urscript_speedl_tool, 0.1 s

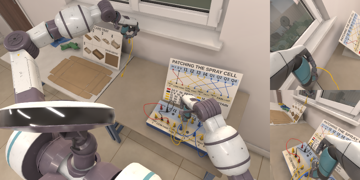R 137 894 518, -23 97 0, 3 0 100, 19, tips 25 30 133, 25 86 135, 8 54 93. L -120 692 970, -7 99 11, -85 0 -53, 0, tips 24 -49 134, 28 -65 136, 9 -56 79. Base. Camera 1084, -11 78 62, 99 14 0

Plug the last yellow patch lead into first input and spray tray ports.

speedl(in_tool([0.063, 0.019, 0.028, -0.03, 0.06, 0.08]), a=5) # right
rq_move(212) # right
set_thumb([0.000, 0.000, 0.000]) # right
set_index([0.000, 0.000, 0.000]) # right
set_middle([0.000, 0.000, 0.000]) # right
speedl(in_tool([0.115, 0.049, -0.114, -0.04, 0.11, 0.12]), a=5) # left
rq_move(255) # left
set_thumb([0.000, 0.000, 0.000]) # left
set_index([0.000, 0.000, 0.000]) # left
set_middle([0.000, 0.000, 0.000]) # left
set_base([0.000, 0.000, 0.00])
